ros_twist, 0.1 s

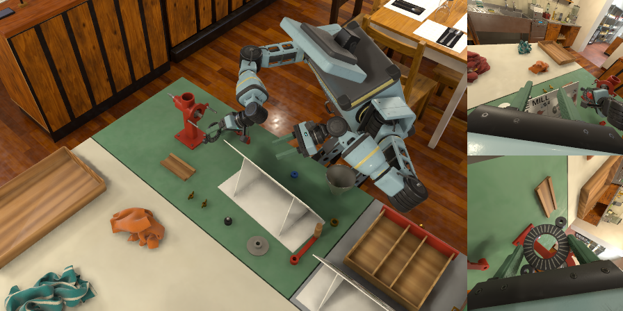R 629 -42 165, 70 -35 -63, 72 30 63, 86. L 504 286 367, 90 -18 -40, -18 -98 2, 50. Base. Camera 961 1172 1501, -21 -61 -76, -95 32 0

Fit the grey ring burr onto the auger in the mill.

right_twist: {linear: {x: 0.016, y: -0.078, z: 0.074}, angular: {x: -0.41, y: -0.31, z: -0.12}}
right_gripper: {position: 0.077}
left_twist: {linear: {x: 0.000, y: 0.000, z: 0.000}, angular: {x: 0.00, y: 0.00, z: 0.00}}
left_gripper: {position: 0.050}
cmd_vel: {linear: {x: 0.000, y: 0.000}, angular: {z: 0.00}}
